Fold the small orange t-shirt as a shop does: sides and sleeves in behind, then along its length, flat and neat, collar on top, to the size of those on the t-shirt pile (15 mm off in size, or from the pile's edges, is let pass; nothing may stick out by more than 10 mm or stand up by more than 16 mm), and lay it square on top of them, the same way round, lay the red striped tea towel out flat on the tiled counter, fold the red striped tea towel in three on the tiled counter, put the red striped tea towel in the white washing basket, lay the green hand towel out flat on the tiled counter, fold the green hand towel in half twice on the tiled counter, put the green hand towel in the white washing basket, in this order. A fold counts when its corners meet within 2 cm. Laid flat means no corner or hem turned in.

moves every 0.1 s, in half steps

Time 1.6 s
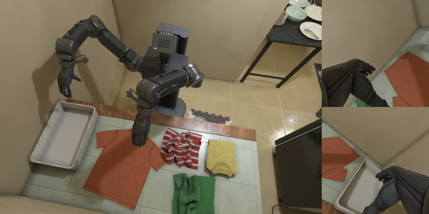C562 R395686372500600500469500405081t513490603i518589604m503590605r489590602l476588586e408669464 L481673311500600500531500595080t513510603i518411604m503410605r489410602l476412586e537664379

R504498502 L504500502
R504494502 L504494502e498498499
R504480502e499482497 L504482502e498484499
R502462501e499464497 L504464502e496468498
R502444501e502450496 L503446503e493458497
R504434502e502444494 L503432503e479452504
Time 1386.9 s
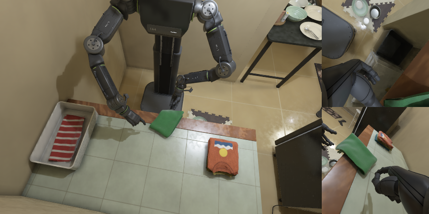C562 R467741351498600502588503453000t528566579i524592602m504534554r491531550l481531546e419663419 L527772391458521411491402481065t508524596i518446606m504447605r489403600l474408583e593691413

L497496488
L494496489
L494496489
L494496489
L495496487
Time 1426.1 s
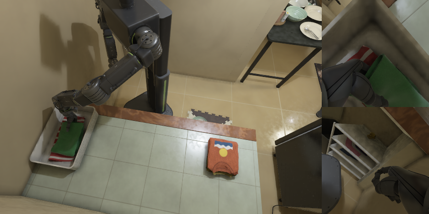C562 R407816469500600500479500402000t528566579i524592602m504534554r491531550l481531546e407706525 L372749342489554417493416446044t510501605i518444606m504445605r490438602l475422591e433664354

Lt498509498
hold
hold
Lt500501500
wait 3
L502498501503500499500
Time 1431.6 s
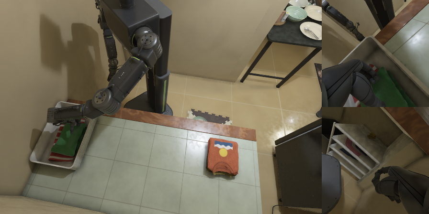C562 R407816469500600500479500402000t528566579i524592602m504534554r491531550l481531546e407706525 L382743343494593464485463408052t508510603i518446606m504445605r490438602l475422591e446665342

L504516500
hold
L502506501
hold
hold
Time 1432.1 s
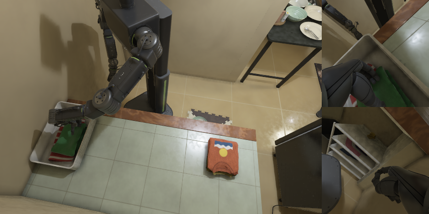C562 R407816469500600500479500402000t528566579i524592602m504534554r491531550l481531546e407706525 L382746343494593463485463408052t508510603i518446606m504445605r490438602l475422591e445667343

hold
L504498500
L509498499
L512498498
L512498498
L512500498
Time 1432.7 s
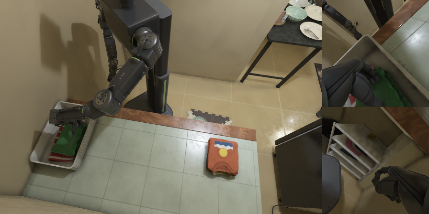C562 R407816469500600500479500402000t528566579i524592602m504534554r491531550l481531546e407706525 L383746343494593463485463408052t508510603i518446606m504445605r490438602l475422591e446666342

L512500498
L512500498
L512498498
L511498500
L511500500
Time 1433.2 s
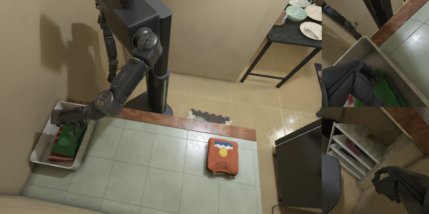C562 R407816469500600500479500402000t528566579i524592602m504534554r491531550l481531546e407706525 L385746342494593463485463408052t508510603i518446606m504445605r490438602l475422591e448666340

hold
hold
hold
hold
L500494500
L500492500
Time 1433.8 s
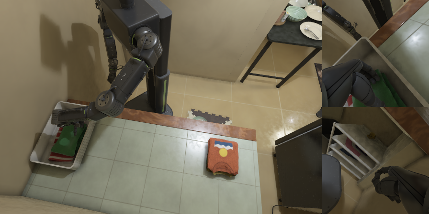C562 R407816469500600500479500402000t528566579i524592602m504534554r491531550l481531546e407706525 L386746342494593463485463408052t508510603i518446606m504445605r490438602l475422591e449666340

L497488501
L496490500
L493492501
L493494501499500502500
L490498502
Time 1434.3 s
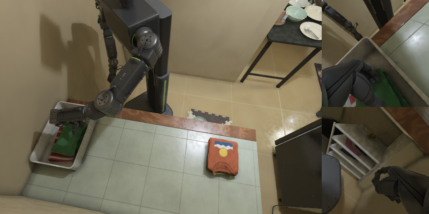C562 R407816469500600500479500402000t528566579i524592602m504534554r491531550l481531546e407706525 L384744342494593463485463408052t508510603i518446606m504445605r490438602l475422591e448666341

L490502502
L492504503
L495506502
L497510501
L499514502
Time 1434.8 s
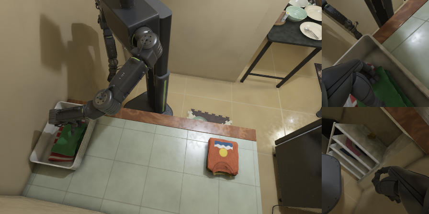C562 R407816469500600500479500402000t528566579i524592602m504534554r491531550l481531546e407706525 L382746342494593463485463408052t508510603i518446606m504445605r490438602l475422591e446667342

L502514501
L504512502
L504508500
L504504500
L509500499
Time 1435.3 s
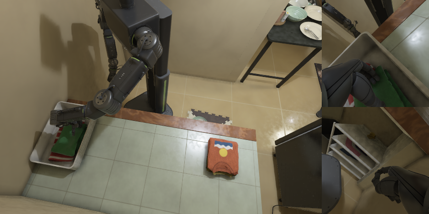C562 R407816469500600500479500402000t528566579i524592602m504534554r491531550l481531546e407706525 L382748342494593463485463408052t508510603i518446606m504445605r490438602l475422591e446668343

L512500498
L514500497
L516500498
L516498498
L516498498
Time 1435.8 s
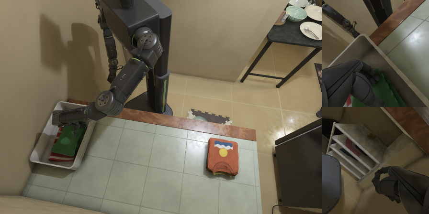C562 R407816469500600500479500402000t528566579i524592602m504534554r491531550l481531546e407706525 L385748342493593463485462409052t508510603i518446606m504445605r490438602l475422591e448668341

hold
hold
hold
hold
L495474507501496498500
L488450512503494499500e492470494
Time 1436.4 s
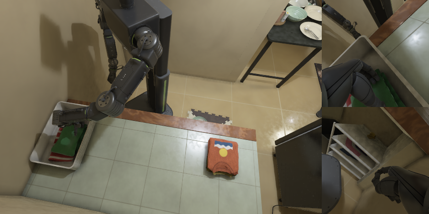C562 R407816469500600500479500402000t528566579i524592602m504534554r491531550l481531546e407706525 L385746342494593463486463408052t508510603i518446606m504445605r490438602l475422591e449668340

L483438514503490499500
L482442512504486500500
L483456510504478500500
L482468507504472502500
L482478506505466504500
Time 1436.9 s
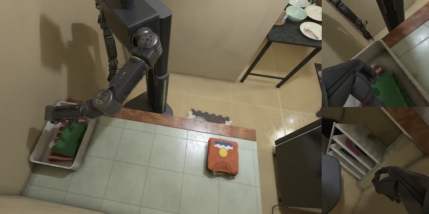C562 R407816469500600500479500402000t528566579i524592602m504534554r491531550l481531546e407706525 L382737344499594465497465406052t508510603i518446606m504445605r490438602l475422591e448662339

L482480506505464504500
L483482504505462504500
L485486504505460504500
L485488504504458506500
L485490504506458507500
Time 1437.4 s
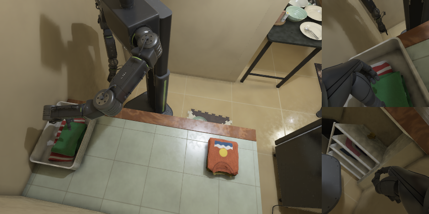C562 R407816469500600500479500402000t528566579i524592602m504534554r491531550l481531546e407706525 L378733345505595469525468408052t508510603i518446606m504445605r490438602l475422591e448661339

L483494504506456507500e504496495
L483496504507456505500
L483498504507456505500
L481498505507456505500
L481500505507456505500
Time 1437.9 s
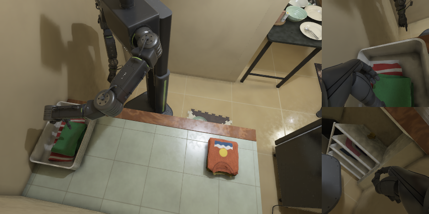C562 R407816469500600500479500402000t528566579i524592602m504534554r491531550l481531546e407706525 L373733346512596476556474422052t508510603i518446606m504445605r490438602l475422591e449661338

L481502505507456505500
L483504504507456505500
L483506504504456506500
L483506504504458506500
L481506505505458504500e494496504
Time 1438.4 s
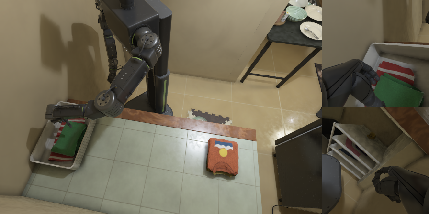C562 R407816469500600500479500402000t528566579i524592602m504534554r491531550l481531546e407706525 L369734347515598484579479443052t508510603i518446606m504445605r490438602l475422591e450662338

L481508505507460505500e491496505
L481510505507462505500
L482514506505464504500
L482520506505464504500
L483526504505466504500
